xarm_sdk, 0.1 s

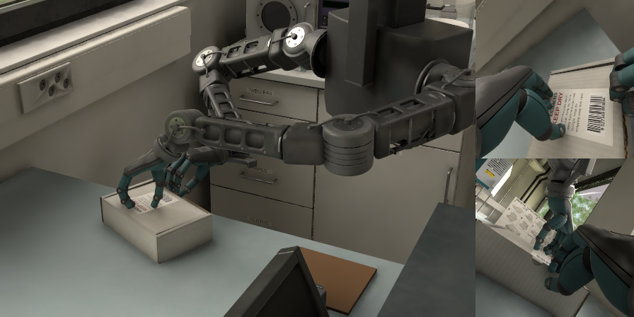R 504 -201 68, 74 5 -67, 67 6 74, 10, tips 15 30 124, 20 52 121, 5 59 122, -12 63 121. L 610 -177 85, 8 5 -100, -63 78 -1, 46, tips 13 -23 124, 14 -96 125, 4 -73 125, -12 -73 122. Base. Camera 1294 1048 859, -55 -71 -43, -79 62 -1
right.set_servo_cartesian([504.3, -201.5, 67.7, 132.4, 0.4, 94.6])
right.set_gripper_position(87)
right.move_thumb(14.8, 30.4, 124.2)
right.move_index(20.2, 51.7, 120.9)
right.move_middle(5.2, 58.9, 122.4)
right.move_ring(-12.3, 63.2, 121.0)
left.set_servo_cartesian([609.7, -176.7, 85.0, -179.2, 5.4, -141.1])
left.set_gripper_position(408)
left.move_thumb(13.1, -23.2, 124.0)
left.move_index(14.2, -96.0, 124.9)
left.move_middle(3.6, -72.6, 125.0)
left.move_ring(-12.4, -72.8, 122.0)
base.move(0.0, 0.0, 0.0)

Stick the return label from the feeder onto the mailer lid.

right.set_servo_cartesian([506.0, -202.3, 52.3, 134.0, 0.3, 94.1])
right.set_gripper_position(152)
right.move_thumb(14.8, 30.6, 124.8)
right.move_index(22.2, 88.1, 127.4)
right.move_middle(4.7, 37.1, 109.5)
right.move_ring(-12.2, 63.4, 121.1)
left.set_servo_cartesian([572.9, -184.7, 77.5, -180.1, 4.2, -143.4])
left.set_gripper_position(302)
left.move_thumb(16.0, -21.2, 124.0)
left.move_index(22.7, -62.4, 123.9)
left.move_middle(4.1, -72.8, 125.1)
base.move(0.0, 0.1, 0.0)
